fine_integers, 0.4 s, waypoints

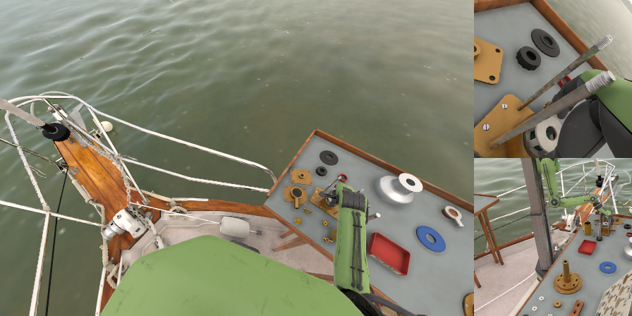R 496 -308 66, -4 -13 -99, 97 -26 0, 59, tips 15 10 125, 23 84 126, 6 85 125, -10 40 66. Base. Camera 116 24 772, 52 19 -83, 34 -94 0
49597,-30839,6599,24251,18660,-1647,5935,1499,1006,12483,2346,8423,12553,645,8459,12520,-980,4019,6600,0,0,0

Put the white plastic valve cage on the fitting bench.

49629,-30876,6627,24249,18652,-1638,5311,1493,1235,12477,2355,8029,12549,647,8016,12519,-980,4022,6642,10,0,2
